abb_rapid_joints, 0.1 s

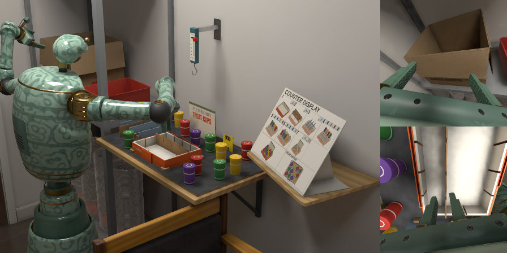R joints 98 50 -85 109 -128 115 -85, 468 -229 115, 0 0 -100, -96 -28 0, 26. L joints 143 119 -52 115 131 -132 20, 185 631 423, 82 41 -41, 16 -83 -53, 110. Torso joints 304. Base. Camera -747 -2234 1033, 52 77 -36, 83 -56 -1
T_ROB_R: MoveAbsJ [97.7,50.0,-85.2,109.5,-127.6,115.2,-85.3], vmax, fine, tool0;
T_ROB_R: g_MoveTo 25.6;
T_ROB_L: MoveAbsJ [143.4,119.2,-51.9,115.3,130.9,-131.7,19.5], vmax, fine, tool0;
T_ROB_L: g_MoveTo 110.0;
Set_torso [304.0];
Set_base [0.0,0.0,0.0];

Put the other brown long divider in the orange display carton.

T_ROB_R: MoveAbsJ [98.2,44.4,-86.4,108.4,-126.9,114.1,-90.2], vmax, fine, tool0;
